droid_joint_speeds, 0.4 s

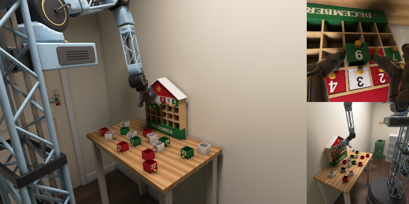R joints -13 68 -11 117 -8 -48 -61, 736 36 211, 68 7 -73, 8 98 17, 59, tips 0 -42 176, 30 103 172, 0 40 178, -30 103 172. Torso joints 859. Camera -294 -697 562, 78 57 -25, 57 -82 -7

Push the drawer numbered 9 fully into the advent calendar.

[0.06, -0.02, 0.04, 0.13, -0.11, -0.17, 0.04, 0.60, 0.000, 0.002, 0.000, 0.000, 0.030, -0.027, 0.000, 0.000, 0.000, 0.000, 0.032, -0.025, 0.000]
